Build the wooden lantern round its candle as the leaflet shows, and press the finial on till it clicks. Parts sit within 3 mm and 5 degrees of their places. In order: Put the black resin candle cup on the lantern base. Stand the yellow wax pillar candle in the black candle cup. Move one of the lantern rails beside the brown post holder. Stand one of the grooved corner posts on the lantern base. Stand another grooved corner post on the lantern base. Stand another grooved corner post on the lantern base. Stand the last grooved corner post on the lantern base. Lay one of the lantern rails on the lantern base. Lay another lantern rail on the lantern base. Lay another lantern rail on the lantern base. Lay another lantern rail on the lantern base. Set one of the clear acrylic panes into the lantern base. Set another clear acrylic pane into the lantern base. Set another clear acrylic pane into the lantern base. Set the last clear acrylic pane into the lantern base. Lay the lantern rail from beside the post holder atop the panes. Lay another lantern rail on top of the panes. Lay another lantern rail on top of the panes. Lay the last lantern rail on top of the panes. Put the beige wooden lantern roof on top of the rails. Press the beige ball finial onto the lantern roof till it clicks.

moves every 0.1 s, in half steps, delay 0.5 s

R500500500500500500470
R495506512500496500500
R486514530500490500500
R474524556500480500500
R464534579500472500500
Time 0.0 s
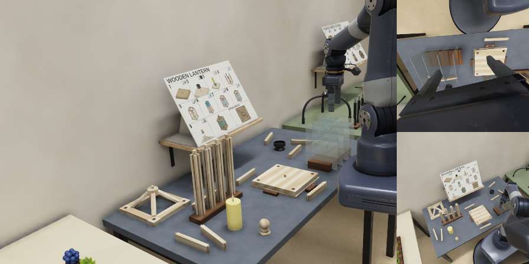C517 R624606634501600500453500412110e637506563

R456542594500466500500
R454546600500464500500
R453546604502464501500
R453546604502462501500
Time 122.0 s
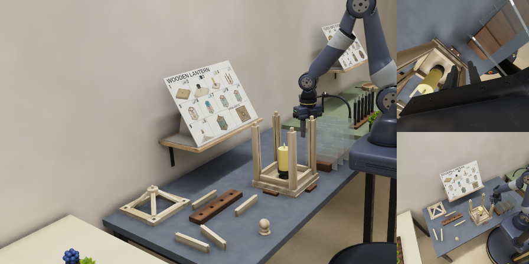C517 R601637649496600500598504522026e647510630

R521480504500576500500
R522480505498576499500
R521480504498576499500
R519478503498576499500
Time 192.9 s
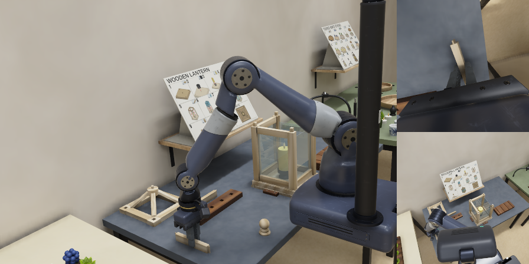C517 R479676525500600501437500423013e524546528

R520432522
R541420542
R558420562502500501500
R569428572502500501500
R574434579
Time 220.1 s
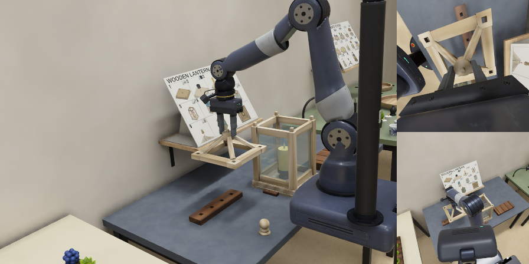C517 R519603589500600501424499565041e581509546

R609476577
R610484579
R606488577
R598504571
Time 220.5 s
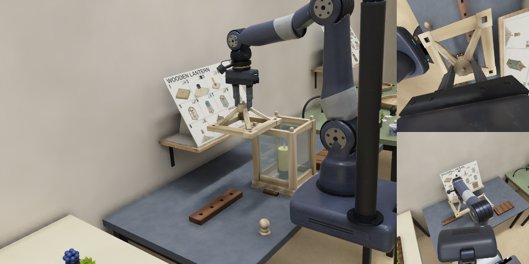C517 R540583602500600500424500565041e593507540

R581522557
R549534536
R520538517
R503524506
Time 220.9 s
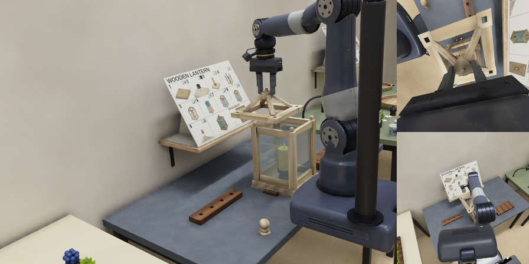C517 R560581616500600500424500565041e595507541

hold
hold
hold
hold
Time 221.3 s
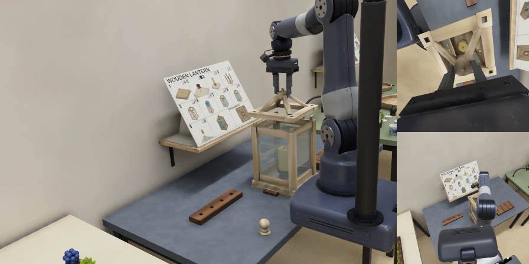C517 R572588624500600500424500565041e595507546

hold
hold
R500500500
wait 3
R498504499
R496510498
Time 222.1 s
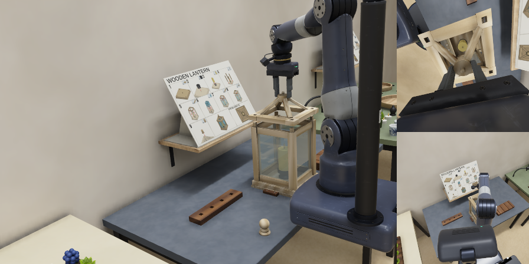C517 R572589624501600500424500565041e595507547

R498512499
R500514500
R503514499
R501516498
R500516500
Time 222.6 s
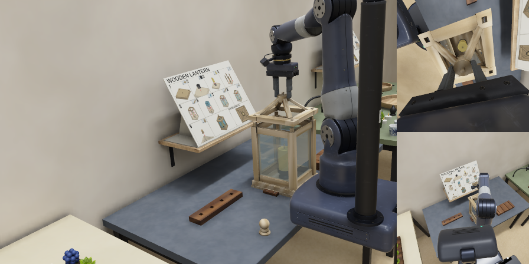C517 R571590624501600500424500565041e595507547

R500514500
R501508498
hold
hold
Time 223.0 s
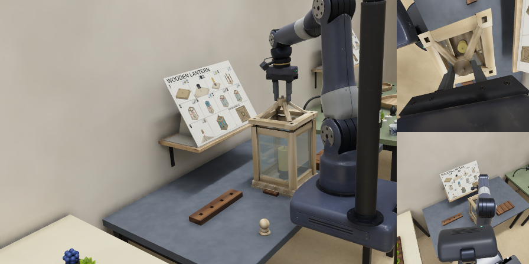C517 R571593624501600500424500565041e594508548

R500504500500500500513
hold
hold
hold
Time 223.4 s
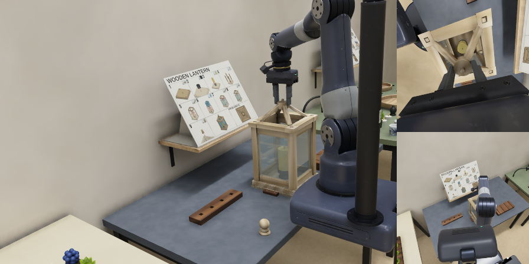C517 R571596624501600500424500565041e594508549

R503498499
hold
hold
hold
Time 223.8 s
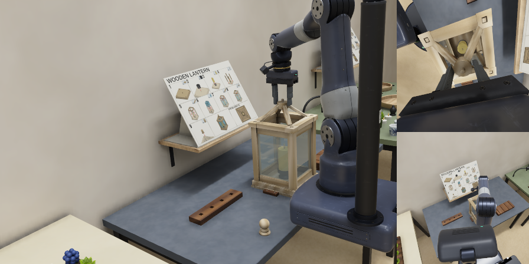C517 R571596624501600500424500565054e594508549

R500476500
R500450500
R500440500
R500448500
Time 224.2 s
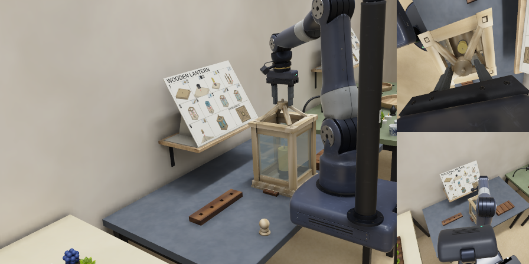C517 R571596624501600500424500565054e594508549

R500468500
hold
hold
hold
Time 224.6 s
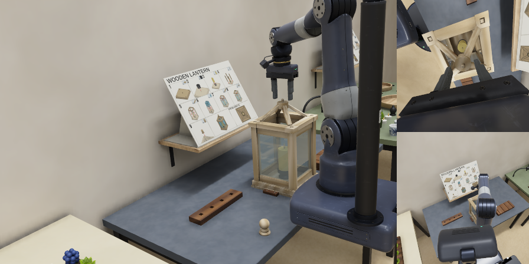C517 R571587624500600501424500565054e595507547

B498497500
B493486500
B487471500
B482459500
B480455499
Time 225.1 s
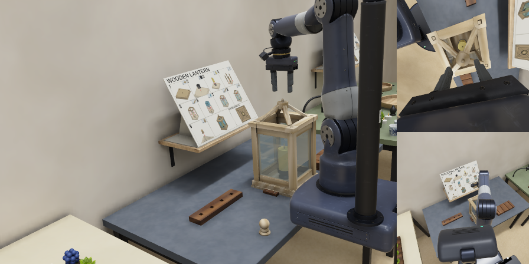C517 R571583624501600501424500565054e595507546

B481458499
B485467500
B491482500
hold
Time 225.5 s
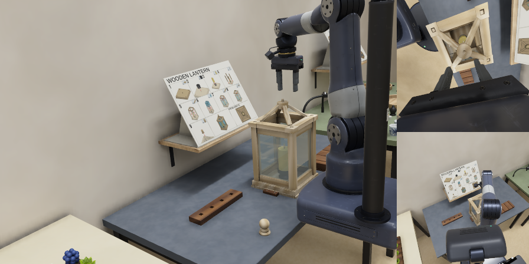C517 R582584629501600501424500565054e606507551

hold
hold
hold
hold
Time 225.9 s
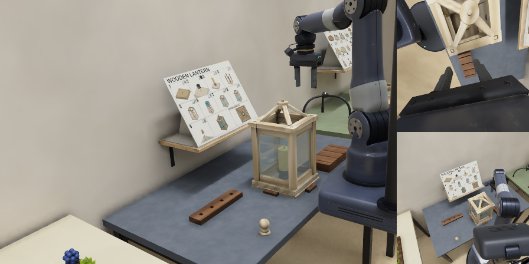C517 R598584636500600500424500565054e621507557

hold
hold
R493506478500500500503
R483512455
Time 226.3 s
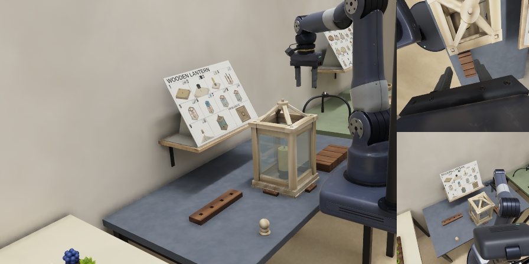C517 R597583636501600500424500565054e620507557

R470518426
R461526406
R456532394
R453536395
R447544398
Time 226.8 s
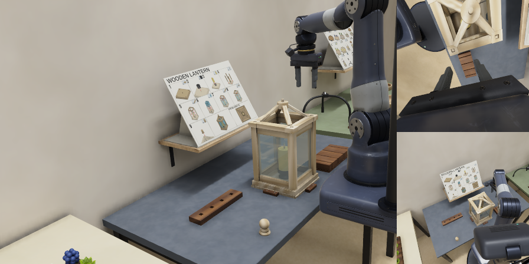C517 R596585633501600500424500565057e621507554

R440550402
R438554407
R438558410
R441564413
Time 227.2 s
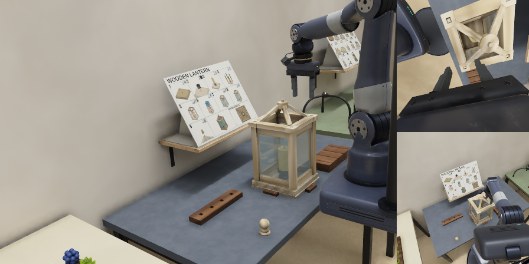C517 R585592609501600501424500565057e627506541

R442570416
R444572417
R442574416
R442574416
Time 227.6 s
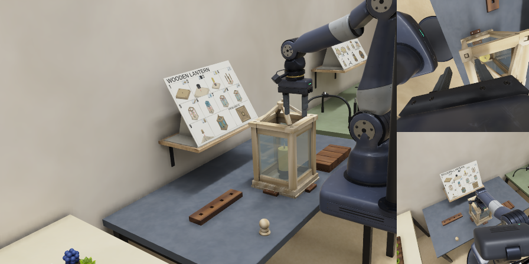C517 R574602591501600501424500565057e629506541

R443574419
R444576417
R444576417
R443576419
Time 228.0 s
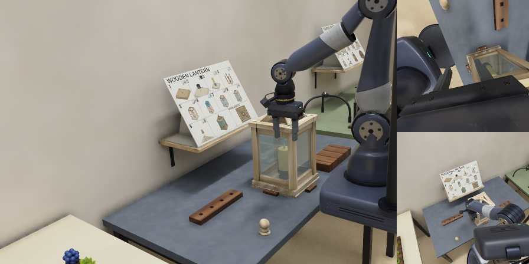C517 R559620570501600501424500565057e618506547

R444578422
R456586437
R472588459
R486572479
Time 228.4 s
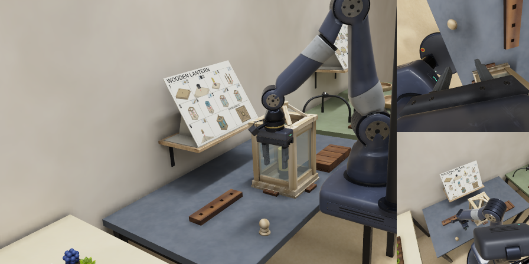C517 R547636552501600501424500565057e597510547

R494550495
R500524500
R502508501
R502500501
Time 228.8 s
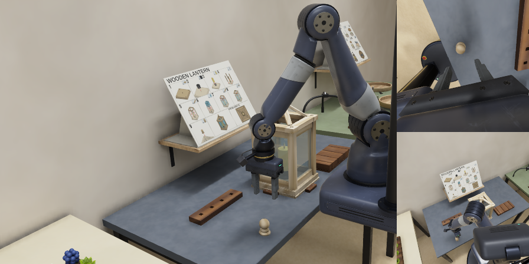C517 R538652539501600501424500565057e575521541

hold
hold
hold
hold
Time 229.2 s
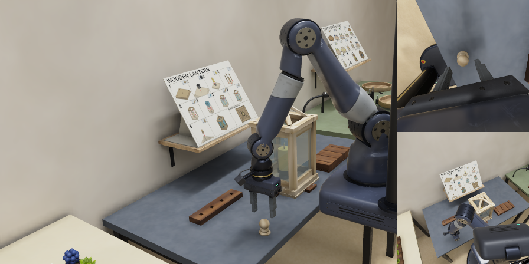C517 R537661537500600501424500565057e569525540

hold
R503498504
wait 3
R502518501
R504536502
R502546501
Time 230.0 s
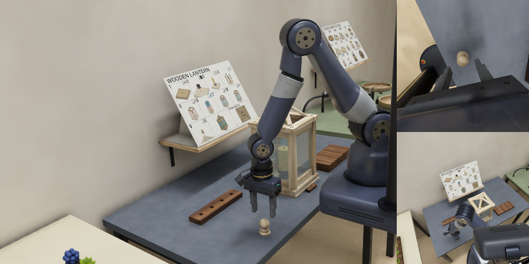C517 R537661537500600501424500565057e569525540

R502550501
R502542501
R502528501
R502512501
hold
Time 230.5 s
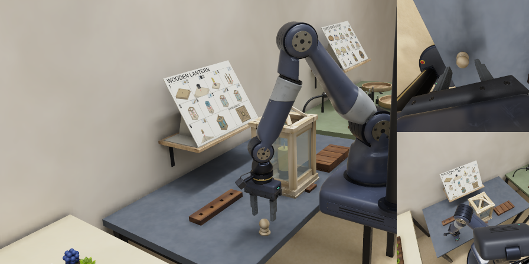C517 R537667537500600501424500565057e563530540

hold
R502498501500500500460
R502500501500500500460
R502500501500500500460
